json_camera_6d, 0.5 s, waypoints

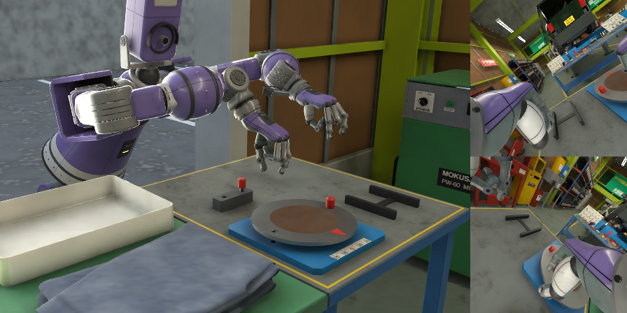R 90 26 1259, 0 96 28, 89 13 -45, 17, tips 15 24 125, 15 70 126, 7 44 74, -10 40 66. L 247 -56 1382, 29 96 1, -67 20 71, 0, tips 22 -44 80, 17 -49 125, 6 -44 75, -11 -71 121. Base. Camera 505, 1 -96 -30
{"right": {"position": [0.090, 0.026, 1.259], "rotation": [0.464, -0.251, 0.850, 0.886, 0.130, -0.445], "gripper": 0.017, "thumb": [0.015, 0.024, 0.125], "index": [0.015, 0.070, 0.126], "middle": [0.007, 0.044, 0.074], "ring": [-0.010, 0.040, 0.066]}, "left": {"position": [0.247, -0.056, 1.382], "rotation": [-0.681, 0.207, -0.702, -0.674, 0.196, 0.712], "gripper": 0.000, "thumb": [0.022, -0.044, 0.080], "index": [0.017, -0.049, 0.125], "middle": [0.006, -0.044, 0.075], "ring": [-0.011, -0.071, 0.121]}, "base": [0.000, 0.000, 0.000]}

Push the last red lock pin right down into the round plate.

{"right": {"position": [0.019, 0.038, 1.307], "rotation": [0.436, -0.257, 0.863, 0.900, 0.146, -0.411], "gripper": 0.017, "thumb": [0.016, 0.024, 0.125], "index": [0.015, 0.069, 0.126], "middle": [0.007, 0.044, 0.074], "ring": [-0.010, 0.040, 0.065]}, "left": {"position": [0.247, -0.056, 1.382], "rotation": [-0.681, 0.208, -0.702, -0.675, 0.196, 0.712], "gripper": 0.000, "thumb": [0.023, -0.044, 0.080], "index": [0.017, -0.048, 0.125], "middle": [0.006, -0.044, 0.075], "ring": [-0.011, -0.071, 0.121]}, "base": [0.000, 0.000, 0.000]}
